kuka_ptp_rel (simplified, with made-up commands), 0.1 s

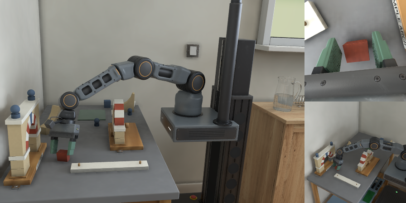R joints -25 68 48 22 51 -61, 643 335 42, 11 37 -92, 96 -27 1, 54. Torso joints 466. Base. Camera 504 1375 510, -18 -95 -25, -98 17 5

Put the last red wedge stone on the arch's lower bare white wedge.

PTP_REL {A1 -0.10, A2 0.54, A3 -0.29, A4 0.05, A5 -0.28, A6 -0.02}
